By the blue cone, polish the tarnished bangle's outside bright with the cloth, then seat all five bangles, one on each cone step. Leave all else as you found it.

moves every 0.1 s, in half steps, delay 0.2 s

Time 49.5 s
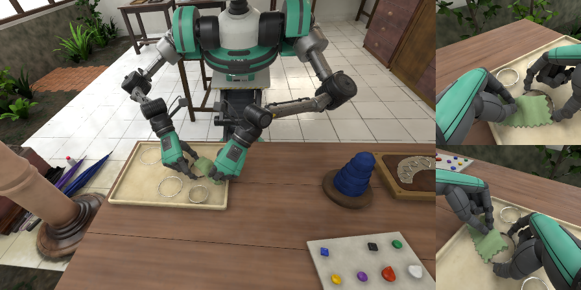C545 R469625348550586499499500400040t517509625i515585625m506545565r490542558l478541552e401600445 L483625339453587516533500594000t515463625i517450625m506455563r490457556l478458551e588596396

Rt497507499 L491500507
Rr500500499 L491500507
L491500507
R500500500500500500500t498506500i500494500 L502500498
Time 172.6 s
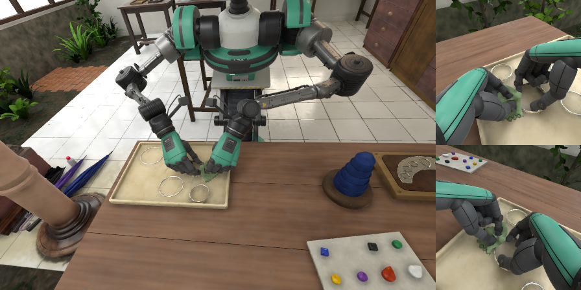C545 R472624349549587505511499401015t515526624i515569625m507543574r490540566l479539559e399594442 L479625342453587516530499595000t515457624i516442625m507455562r490457556l478458550e589578390

hold
Ri499512501
Rt500486501 L501504506500496498500e500494500
Ri499513501 L509504527502478498500e513500505
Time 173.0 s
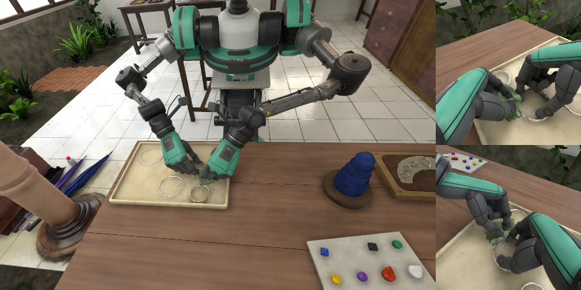C545 R472624349549587505511499401015t515525625i515568626m507543574r490540566l479539559e399594442 L479625340453586518536500593000t515457624i516441625m507455562r490457556l478458550e588578389

R504508502502500500500t500486500 L515504551502456498500e519512508
L511502565500444500500e507524507
Rt499487500 L499502564498442502500e480528500
Ri498514501 L482500560498442502500e449528493
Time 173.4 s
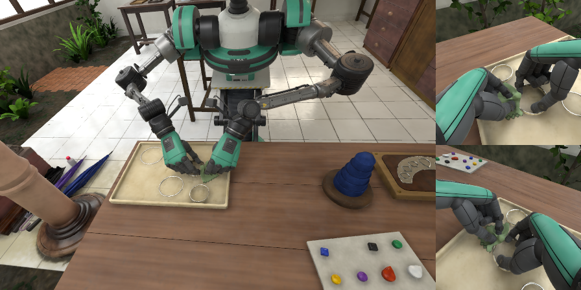C545 R472624349549587505511499401016t516524624i516567625m507543574r490540566l479539559e399594442 L481625348451587506511499599000t515456623i516441625m507455562r490457556l478458550e590580390

R502508502 L473500549500448500500e433524491
Ri498515501 L487500515500486500500e476508498
L508502477500526500500e533490505
L519502452500548500500e553478507
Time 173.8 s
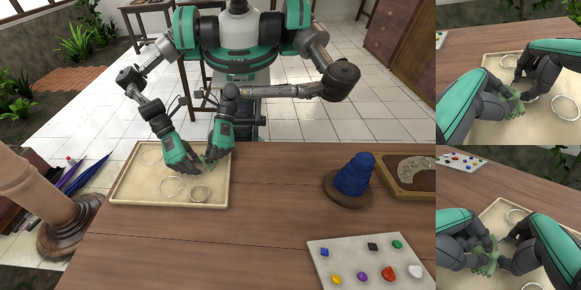C545 R471624349549587505511499401016t514525624i515569625m507543574r490540566l479539559e399594442 L478626356451587491482500598000t515457623i516441625m507455562r490457556l478458550e582584390

L514502440500552500500
Rt501486502 L498504438500554500500
L488504445500550500500
R502506500 L493502473500524500500
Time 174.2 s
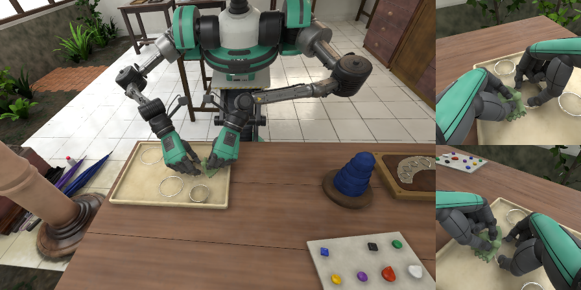C545 R472624349549587505511499401016t515525624i515569625m507543574r490540566l479539559e399594442 L480625346451587509518499598000t516458624i516442625m507455562r490457556l478458550e590579390

R504504500502498500500 L502502502498496502500
R504504502502482500500 L507502525498478500500
R502504502502464500500t500487502 L508502535500472500500e506508503
R500504502502446502500 L504502540500468500500
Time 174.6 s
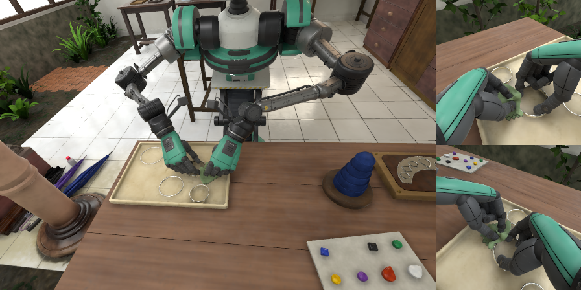C545 R472624349549587508516500401017t515524624i515569625m507543574r490540566l479539559e399594441 L481625344451587511522500598000t515457623i516441625m507455562r490457556l478458550e590579390

R502506502502434502500 L498502540500464500500
R504506502502424500500 L490500541500462500500
R504506504502420498500t500490500 L484500542500464502500
R504506504502422500500t500491500 L480500536500466502500
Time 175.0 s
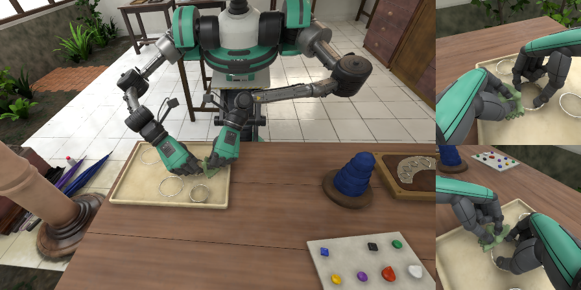C545 R471624350540587528557500418019t515522626i515569625m507543574r490540566l479539559e405594432 L481625351451587499498500600000t515457623i516441625m507455562r490457556l478458550e589581390

R504506504502426500500t500492500i499513501 L479500528500470500500e451510493
R504504504502436500500t500493500 L478500522500478500500e457504494
R504504504502450502500 L482500518498488500500
R502506502502470502500t501495501 L494498517
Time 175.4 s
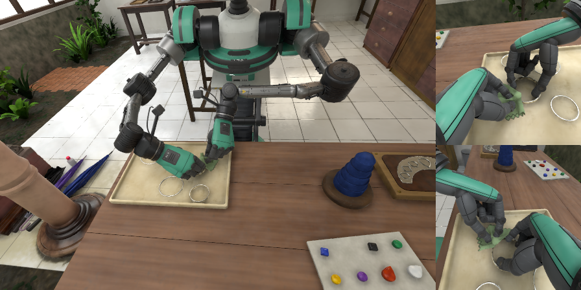C545 R470624350522587544590499456020t514521625i515569625m507543574r490540566l479539559e418591418 L478626357452587489477500597000t515457623i516441625m507455562r490457556l478458550e580584389

R502506498 L506498516
R497504492t502496501i499512501 L515496511
R495504488t501496500i499510500 L519496506
R497504490t500496500i499508500
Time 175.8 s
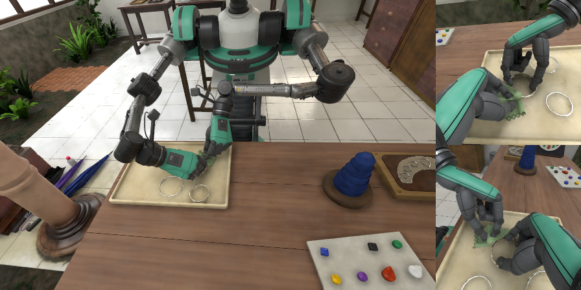C545 R470624350516587547595499468021t516522625i515572626m507543574r490540566l479539559e423589413 L478625360452587487476501597000t515457623i516441625m507455562r490457556l478458550e580584389

Ri499506500
Rt499497500i499504500
Rt498497500i499503500
Ri499501500 L502500500500502500500
R498496498t498498500i499500500 L506500495500506500500
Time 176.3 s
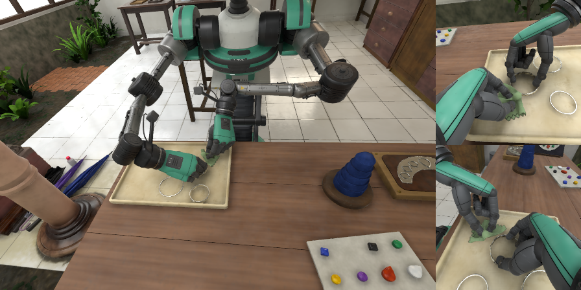C545 R470624348516587547595499468021t516523625i515575626m507543574r490540566l479539559e424588412 L480625360452587487475501597000t515457623i516441625m507455562r490457556l478458550e582584390

R498490498t498498500i499499500 L511500491500508500500
R498486498500510502500t499500500i500497500 L513498487500512500500
R496488500500522502500t500503500i501495500 L515500484500516500500
R496492502500536500500i501495500 L514500480500518500500
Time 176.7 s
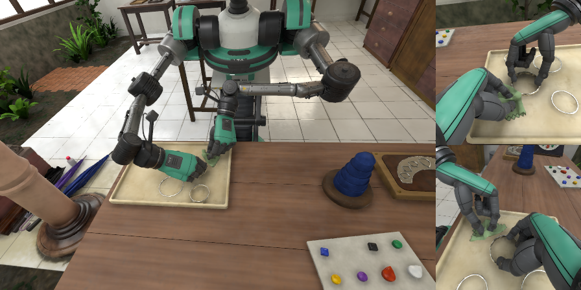C545 R470623348516587547595500468023t515521625i514574626m507543574r490540566l479539559e423588412 L481625359451587489480501598000t515457623i516441625m507455562r490457556l478458550e585584390

R494498503500550500500e441518552 L514500476500518500500
R494500503500564500500t500501500 L512498475500520500500
R494502505498578500500 L509498473500522500500
R494500505498588500500 L509500471500520500500e520482502
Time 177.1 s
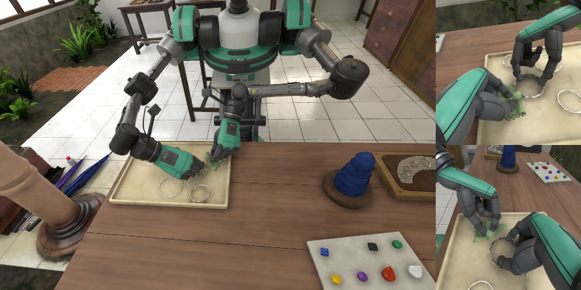C545 R469621348528587541581501442017t515524625i515569626m507543574r490540566l479539559e412591422 L484625355450587496492500600000t515457623i516441625m507455562r490457556l478458550e591582391

R497500506498592500500 L505500471500520500500
R499502506498588500500 L503500474500518500500
R501508508498582498500 L502500476500516500500
R503512506498572498500 L500500478500514500500
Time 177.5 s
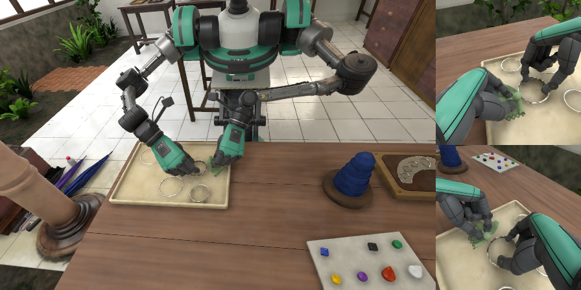C545 R469622348546587516532501405017t515524625i515569626m507543574r490540566l479539559e399592439 L485625349451587503508500600000t515457623i516441625m507455562r490457556l478458550e594579392

R502512504500558498500 L498500482500512500500
R500506500500534498500 L499500490
R500500500500514500500 L500500496
R500500500
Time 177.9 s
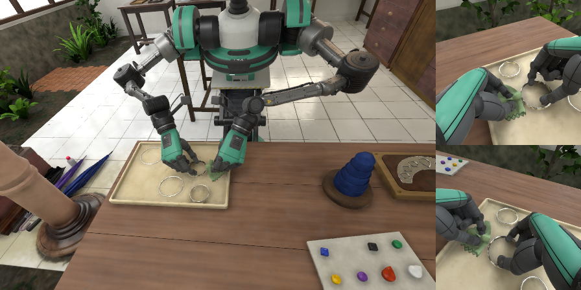C545 R469624348549587493486500401017t515524625i515569626m507543574r490540566l479539559e397593444 L485625345451587508517500599000t515457623i516441625m507455562r490457556l478458550e594578391

R500500500500500500500
hold
hold
R510500501 L492500503500502500500
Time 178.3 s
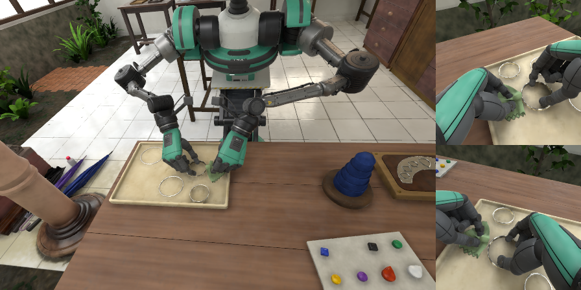C545 R469624348549587492483500401017t515524625i515569626m507543574r490540566l479539559e398593444 L485625345451587508517500599000t515457623i516441625m507455562r490457556l478458550e594578391

R518502500 L482502504500504500500
R516502500 L481502506
R506502501500498500500 L483500508500498500500
R502502502500484500500 L489500515500490500500
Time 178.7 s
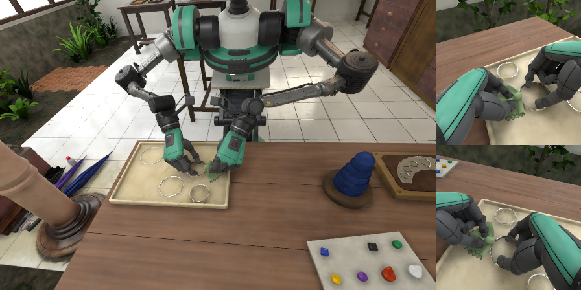C545 R472624348549587492483500401017t515525625i515569626m507543574r490540566l479539559e399594443 L482625346451587509519500598000t515457623i516441625m507455562r490457556l478458550e592578391

R500502502500470500500e494484497 L494500525500482500500
R500502500502462500500 L495502535500472500500
R500502500502464500500 L492502541500464500500e476512496
R502504500500476500500i499503500 L480500544500454502500e451516491
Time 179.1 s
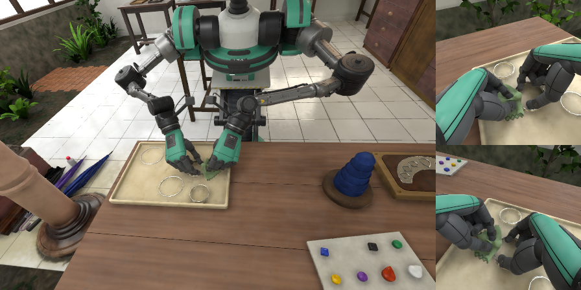C545 R472625349549587499497500400014t515526624i515567625m507543574r490540566l479539559e398591442 L481625349451587504510500600000t515457623i516441625m507455562r490457556l478458550e590580391

R502506502 L474498543500452502500e437518490
Rt501497500i499504500 L491500513500486500500e479508496
L513502475500528498500e537488504
Rt501495501 L523504447502552498500e557476508
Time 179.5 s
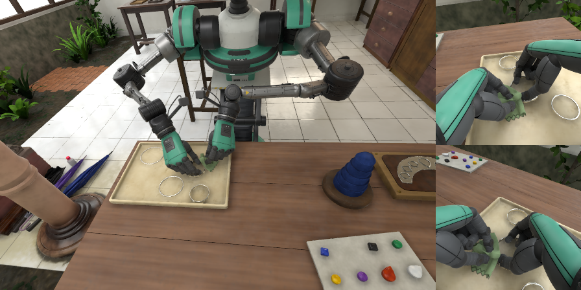C545 R472625349549587505512500401013t514528624i515567625m507543574r490540566l479539559e398591441 L477625357451586490480500598000t515457623i516441625m507455562r490457556l478458550e582583389

Rt501493501i499504501 L512502438502558500500e541472506
L496502436500560500500e512472497
Rt502492501i500505501 L484502445500552500500e489476491
L495502486500512502500e498492496
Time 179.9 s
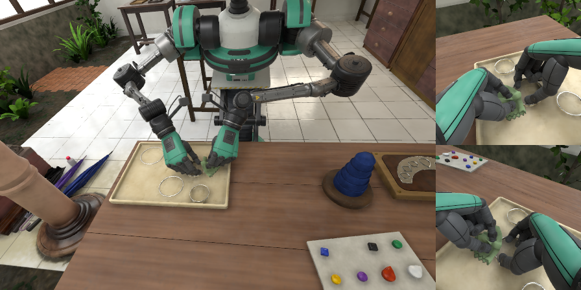C545 R472625349549587505512500401012t515528624i515567625m507543574r490540566l479539559e398591441 L481625347451587508516499599000t515457624i516441625m507455562r490457556l478458550e590577390

Ri500506501 L509502533500470502500
R502504502t500492501 L510502561498446500500
Ri499508501 L498500564498440500500
Rt500492502 L482500558498440502500e447524493
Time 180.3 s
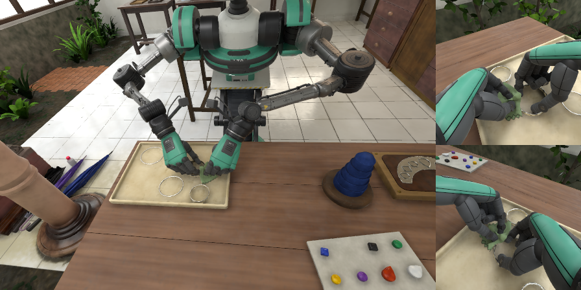C545 R472625349549587505512500401014t516526624i516566625m507543574r490540566l479539559e398591441 L481625347451587509517499599000t515457623i516441625m507455562r490457556l478458550e590578390

Ri499509501 L472498545500450502500
L489498513500488500500
Rt500492501i498509501 L512502475500528500500
Rt500491501 L521502448500550500500
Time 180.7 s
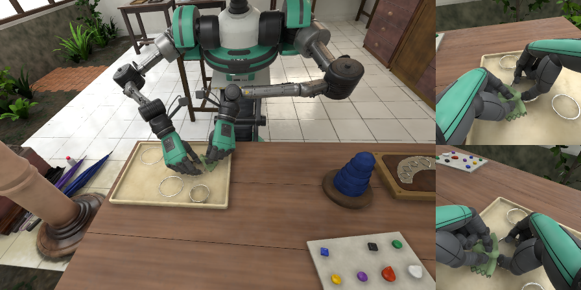C545 R472625349549587505512499401014t515526624i516567625m507543574r490540566l479539559e398591441 L478625357451587491481500598000t515457623i516441625m507455562r490457556l478458550e583582389

Rt500490501 L514502436500556500500
L495502434500558500500e512468495
Rt501489501i499508502 L484502443500550500500e489470489
Ri499509502 L495502486500512500500e498488496
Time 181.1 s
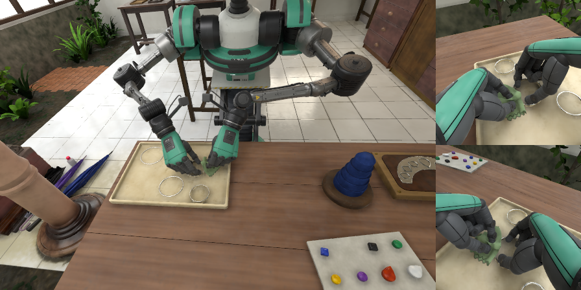C545 R472624349549587505512499401014t515527624i515568625m507543574r490540566l479539559e398591441 L481625347451587508516499599000t515457624i516442625m507455562r490457556l478458550e590577390

Rt501489501 L509502533500470500500e511510505
L510502561498448502500e505524506
Ri498511501 L499500564498442502500e480528500
Rt500490501 L482500560500442502500e447526493
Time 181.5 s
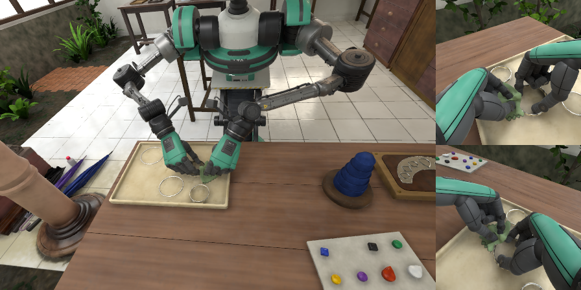C545 R472624349549587505512499401015t515525624i515567625m507543574r490540566l479539559e398591441 L481625347451587509516499599000t515457623i516441625m507455562r490457556l478458550e590577390

L473498547500448500500
Ri498512501 L489500513498486500500
Ri499512501 L512500475500528500500
L521500448500552500500
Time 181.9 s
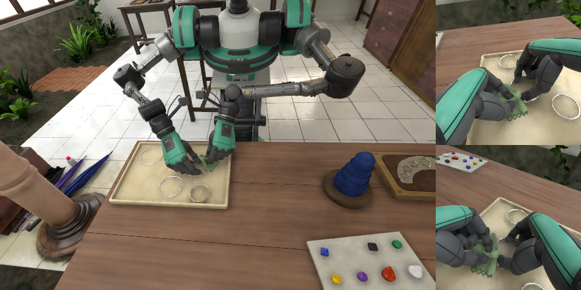C545 R472624349549587505512499401015t515525624i515567625m507543574r490540566l479539559e398591441 L478625357451587491480500598000t515457623i516441625m507455562r490457556l478458550e582581389

Rt501488502 L512502438500558500500e541472504
L494502436500558500500e510468495
Ri499512501 L482502440500554500500
Rt500488501 L484502461500534502500
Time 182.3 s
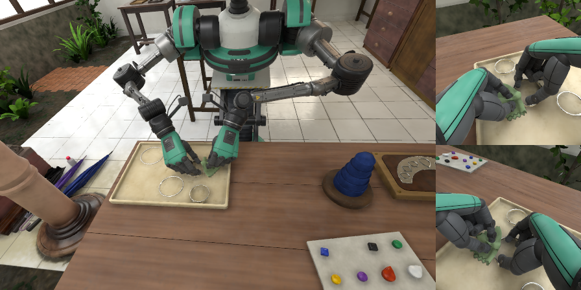C545 R472624349549587505511499401015t515526624i515568625m507543574r490540566l479539559e398591441 L481625347451587508516499599000t515457624i516441625m507455562r490457556l478458550e590576389

Rt500487501 L493502487498514502500
Ri498513501 L498502500
Rt499487501
Rt499497501i499504501
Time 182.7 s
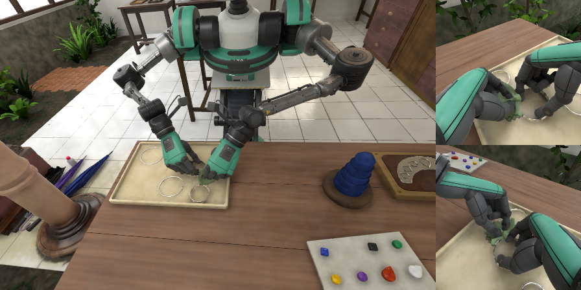C545 R472624349549587505512500401015t516526625i515568625m507543574r490540566l479539559e398591441 L479625341453587518536500593000t515457624i516441625m507455562r490457556l478458550e588574388

R502504502t499504499i500497499r500500499 L502500502500498500500
R502502502t501516496i502485496m500500498r500500497l500500498 L508500501500496500500
R500500500t502526491i504476491m500500497 L516496502500492500500
R496496498i503480493m500500497r500500497l500500497 L523492506500488500500
R490496499t500509497i501492498m500500497r500500497 L522488516500484500500
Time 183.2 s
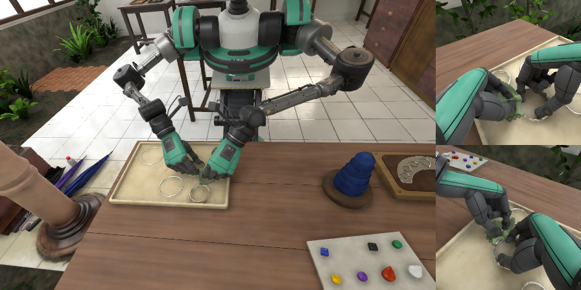C545 R472625349549587506511500401000t516535623i516558623m507543573r490540564l479539558e398591441 L480625340453587517534500594000t515457624i516441625m507455562r490457556l478458550e590574389

R488498499t499487504i498512505m499500502r500500502l500500502 L516488518500484500500
Ri498512504m499500502r500500502l500500503
R498500500r499500503l500500502
Rm500500502l500500501
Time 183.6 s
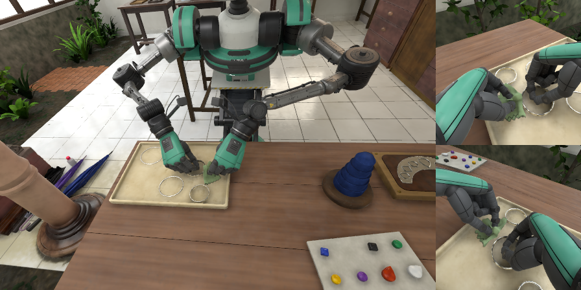C545 R470624349549587506511500401000t516537623i516557624m506543571r491540564l479539558e398591442 L483623343451587512524501597000t515457624i516441625m507455562r490457556l478458550e593574390

R502500500 L498502498500502500500
R506500501r500500501 L493506491500508500500
R508500501500500498500 L493508489502510500500
R500502500 L502498502502498500500
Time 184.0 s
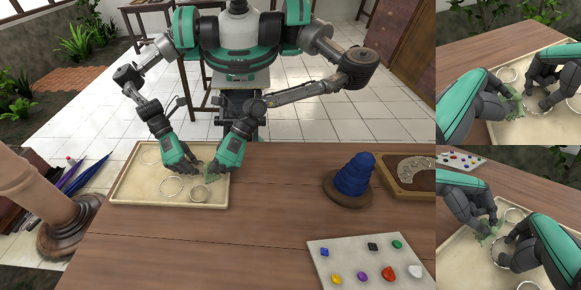C545 R470624349549587506511500401009t515529624i515564625m506543574r490540565l478539559e398591442 L483623343451587512525500597000t515457624i516441625m507455562r490457556l478458550e592574390

R492500497 L510488521500484500500
R491498491 L513480533498476500500
R494498482500498500500 L514478537498476500500
R500500476500496500500 L510478537500476500500
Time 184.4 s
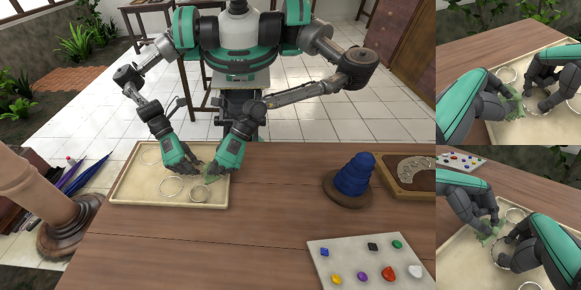C545 R470625348550587506511500401010t515529624i515564625m506543574r490540566l478539559e398591442 L484623344451587511521500598000t515457624i516441625m507455562r490457556l478458550e594575391

R501500474500496500500 L508482535500480498500e500492498
R506500475500496500500 L503486532500484496500
R504496479 L501488530501490492500
R503484490 L497490528501494490500
